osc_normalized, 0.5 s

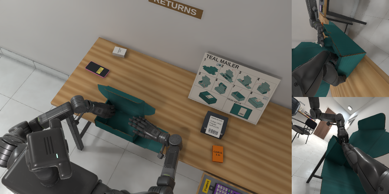R 471 -117 804, -1 58 -81, 14 80 58, 28, tips 49 106 74, 27 144 96, 4 153 102, -18 145 97, -40 123 85. L 504 109 840, 63 10 -77, -1 99 12, 35, tips 15 -21 124, 21 -72 125, 4 -71 125, -13 -69 122, -27 -71 109. Base. Camera -139 -363 2257, 49 19 -85, 43 -90 5

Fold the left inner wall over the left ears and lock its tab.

[0.000, 0.000, 0.000, 0.000, 0.000, 0.000, 0.38, -0.008, 0.002, 0.004, 0.000, 0.000, 0.000, 0.000, 0.000, 0.000, 0.000, 0.000, 0.000, 0.000, 0.000, 0.000, 0.001, -0.006, -0.011, 0.047, -0.021, -0.001, 0.27, 0.002, 0.019, 0.005, -0.001, -0.012, -0.002, 0.000, -0.008, 0.000, 0.000, 0.000, 0.000, 0.000, 0.000, 0.000, 0.000, 0.000, 0.000]
